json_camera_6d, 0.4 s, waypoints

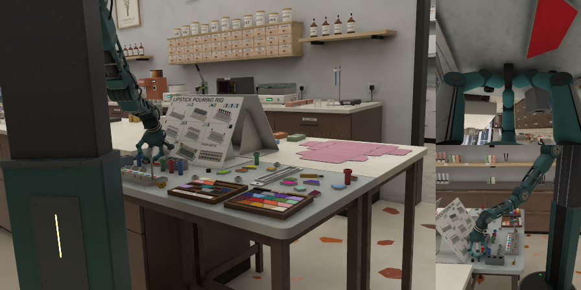R -303 69 1675, -34 86 37, -82 -8 -57, 15, tips 0 -15 136, 13 8 137, -14 8 137. Base. Camera 362, -5 -98 -18
{"arm": {"position": [-0.303, 0.069, 1.675], "rotation": [0.462, 0.499, -0.734, -0.819, -0.078, -0.568], "gripper": 0.015, "thumb": [0.000, -0.015, 0.136], "index": [0.013, 0.008, 0.137], "middle": [-0.014, 0.008, 0.137]}, "base": [0.000, 0.000, 0.000]}

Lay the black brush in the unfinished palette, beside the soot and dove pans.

{"arm": {"position": [-0.303, 0.069, 1.675], "rotation": [0.462, 0.499, -0.734, -0.819, -0.078, -0.568], "gripper": 0.000, "thumb": [0.000, -0.012, 0.134], "index": [0.007, 0.004, 0.132], "middle": [-0.008, 0.004, 0.133]}, "base": [0.000, 0.000, 0.000]}
